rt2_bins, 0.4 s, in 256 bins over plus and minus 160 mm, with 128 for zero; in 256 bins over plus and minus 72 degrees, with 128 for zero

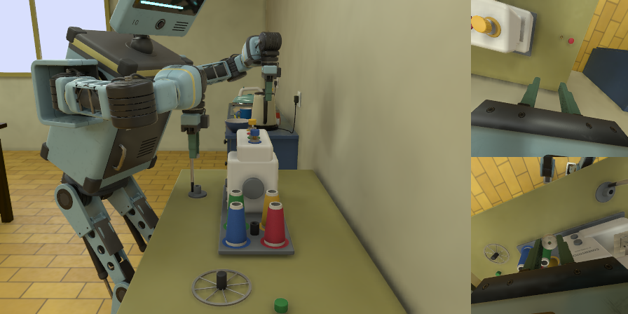R 335 -69 226, 0 0 -100, -32 95 -1, 28. L 393 398 346, -1 1 -100, -44 90 1, 37. Base. Camera 910 -1006 517, -41 87 -27, 91 42 0

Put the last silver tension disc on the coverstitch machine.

0 128 128 128 128 128 128 254 128 128 128 128 128 128 168 132 106 148
